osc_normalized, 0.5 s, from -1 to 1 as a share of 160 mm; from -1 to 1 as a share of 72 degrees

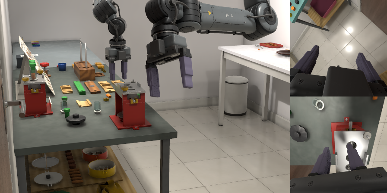R 281 -212 188, 0 0 -100, -99 11 0, 41. L 527 493 327, 18 43 -88, 29 -88 -37, 94. Base. Camera 1136 1326 593, -52 -81 -27, -84 54 0

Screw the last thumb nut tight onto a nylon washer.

[-0.220, -0.753, -0.124, -0.002, 0.001, 0.429, 0.13, 0.000, 0.000, 0.000, 0.000, 0.000, 0.000, -1.00, 0.000, 0.000, 0.000]
